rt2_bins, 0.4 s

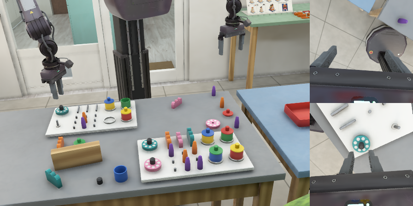R 133 -454 108, 0 0 -100, 70 -71 0, 32. L 282 349 174, 1 0 -100, 0 -100 0, 110. Base. Camera 1392 -647 686, -78 40 -47, 48 87 -5

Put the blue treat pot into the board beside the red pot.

0 125 129 129 127 127 128 181 126 130 128 128 128 128 0 151 111 140
